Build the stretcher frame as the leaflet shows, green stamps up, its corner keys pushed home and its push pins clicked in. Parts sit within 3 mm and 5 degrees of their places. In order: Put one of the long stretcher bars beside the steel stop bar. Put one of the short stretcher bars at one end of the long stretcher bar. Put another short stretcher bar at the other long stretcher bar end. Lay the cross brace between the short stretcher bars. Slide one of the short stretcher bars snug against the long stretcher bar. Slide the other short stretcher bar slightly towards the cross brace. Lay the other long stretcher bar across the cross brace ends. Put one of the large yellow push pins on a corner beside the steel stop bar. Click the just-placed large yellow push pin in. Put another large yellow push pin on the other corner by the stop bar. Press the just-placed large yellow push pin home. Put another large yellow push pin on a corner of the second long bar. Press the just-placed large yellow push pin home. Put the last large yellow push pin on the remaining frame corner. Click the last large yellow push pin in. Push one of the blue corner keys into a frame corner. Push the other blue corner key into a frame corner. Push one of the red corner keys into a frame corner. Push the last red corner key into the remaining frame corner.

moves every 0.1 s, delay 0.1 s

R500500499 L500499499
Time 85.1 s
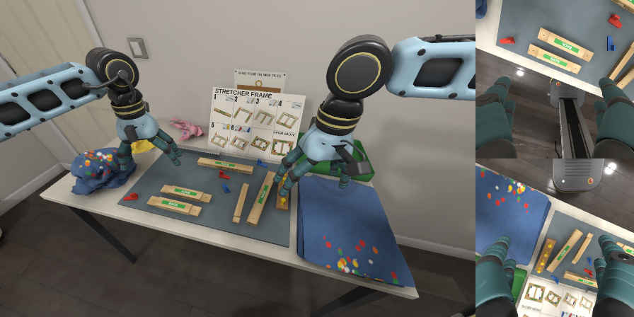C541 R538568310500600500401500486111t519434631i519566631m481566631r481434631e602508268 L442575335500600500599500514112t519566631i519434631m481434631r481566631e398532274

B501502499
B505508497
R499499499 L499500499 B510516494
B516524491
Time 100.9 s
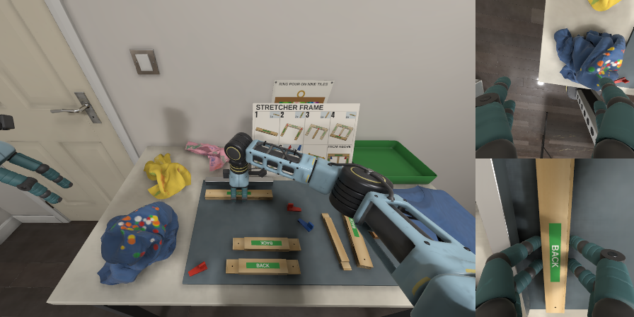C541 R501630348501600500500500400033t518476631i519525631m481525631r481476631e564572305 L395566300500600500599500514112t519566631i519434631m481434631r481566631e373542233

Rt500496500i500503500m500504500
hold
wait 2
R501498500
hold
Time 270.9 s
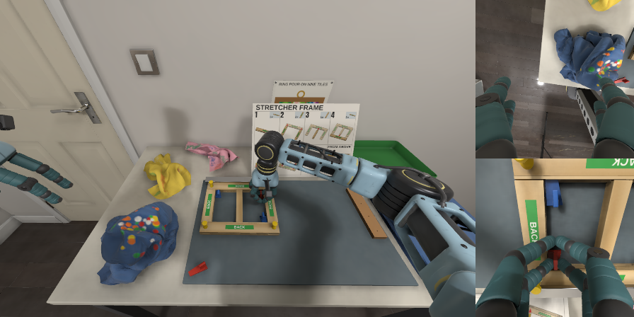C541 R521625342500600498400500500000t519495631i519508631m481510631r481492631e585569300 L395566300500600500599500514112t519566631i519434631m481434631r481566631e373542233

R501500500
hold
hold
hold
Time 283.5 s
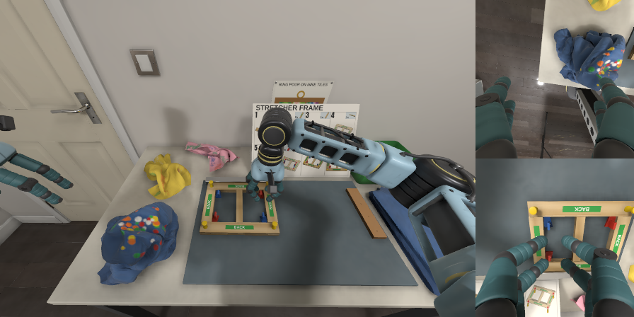C541 R520601327497600499400497501017t519483631i519517631m481516631r481483631e591560298 L395566300500600500599500514112t519566631i519434631m481434631r481566631e373542233

R567495495e544490463
R563495495
R552496496
R539497496
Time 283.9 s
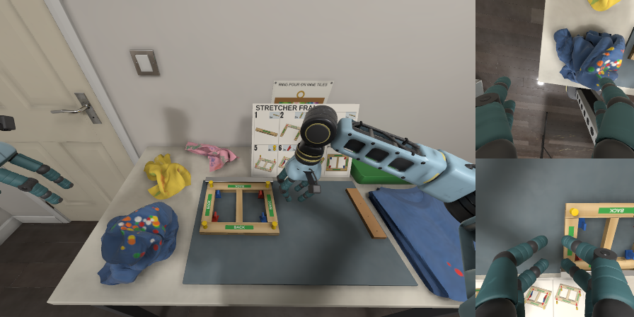C541 R542599326497600499400497501017t519483631i519517631m481516631r481483631e607558286 L395566300500600500599500514112t519566631i519434631m481434631r481566631e373542233

R524498498
hold
hold
hold
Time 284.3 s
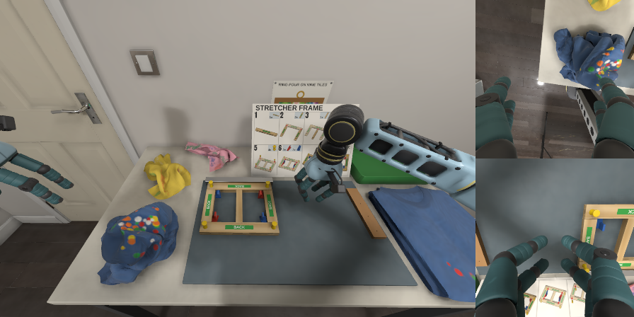C541 R552598325498600499400498501017t519483631i519517631m481516631r481483631e613556279 L395566300500600500599500514112t519566631i519434631m481434631r481566631e373542233

hold
hold
hold
hold
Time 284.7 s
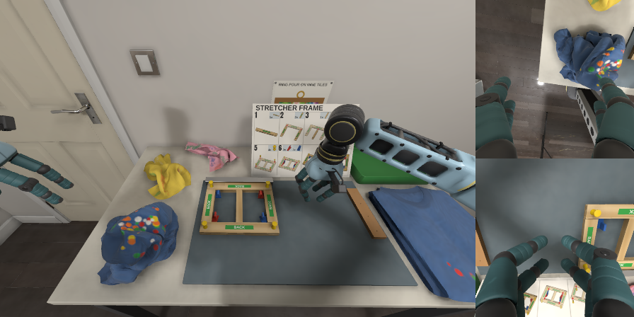C541 R552598325498600498400498501017t519483631i519517631m481516631r481483631e613556279 L395566300500600500599500514112t519566631i519434631m481434631r481566631e373542233

hold
hold
hold
hold
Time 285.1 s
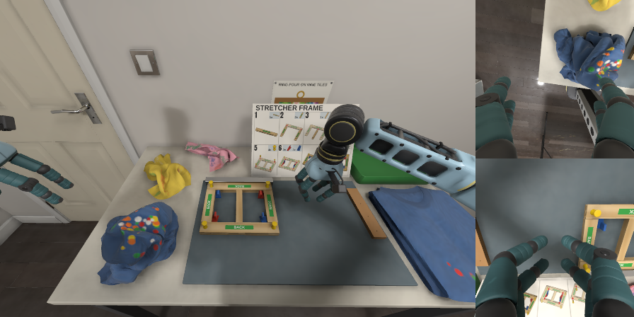C541 R552598325498600498400498501017t519483631i519517631m481516631r481483631e613556279 L395566300500600500599500514112t519566631i519434631m481434631r481566631e373542233

done
